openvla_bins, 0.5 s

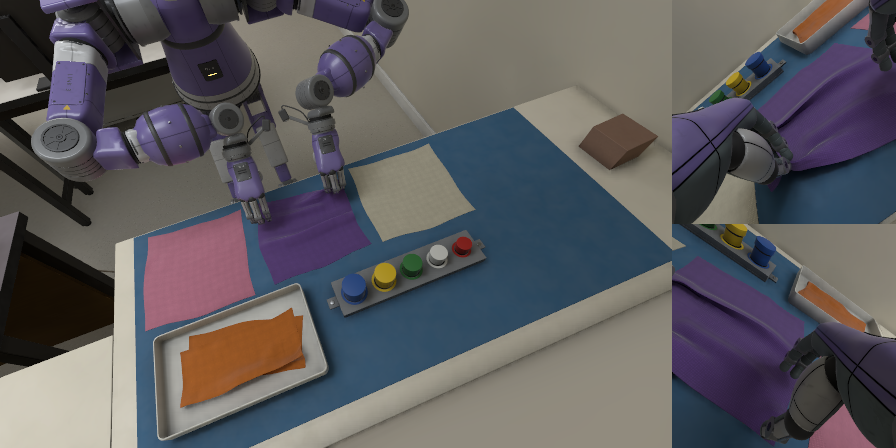R -184 -46 805, 9 53 84, 26 81 -53, 61, tips 15 9 125, 21 85 126, 4 85 126, -12 82 122. L -20 -105 821, 9 54 84, -25 -80 54, 0, tips 14 -53 121, 21 -64 125, 4 -65 124, -12 -62 122. Base. Camera 674, -9 -53 -84

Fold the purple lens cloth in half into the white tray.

131 139 131 127 129 128 186 128 128 128 128 128 128 128 128 128 128 132 127 128 128 128 128 128 128 0 128 128 128 128 128 128 128 128 128 128 128 128 128 128 128
